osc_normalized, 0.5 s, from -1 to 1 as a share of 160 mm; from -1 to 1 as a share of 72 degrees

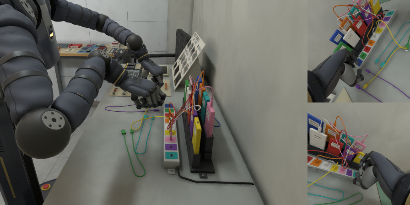R 430 -225 912, 30 0 -96, 87 -42 27, 11, tips 18 29 106, 18 66 108, 6 44 74, -10 41 66, -22 39 60. L 499 68 854, 0 0 -100, -73 69 0, 7, tips 17 -32 107, 18 -63 108, 6 -43 74, -10 -40 67, -21 -39 60. Base. Camera 279 -889 1265, 21 88 -44, 97 -23 1

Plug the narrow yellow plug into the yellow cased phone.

[0.000, 0.000, 0.000, 0.000, 0.000, 0.000, 0.76, 0.000, 0.000, 0.000, 0.000, 0.000, 0.000, 0.000, 0.000, 0.000, 0.000, 0.000, 0.000, 0.000, 0.000, 0.000, 0.061, 0.379, -0.318, 0.000, 0.000, 0.000, 0.86, 0.000, 0.000, 0.000, 0.000, 0.000, 0.000, 0.000, 0.000, 0.000, 0.000, 0.000, 0.000, 0.000, 0.000, 0.000, 0.000, 0.000, 0.000]
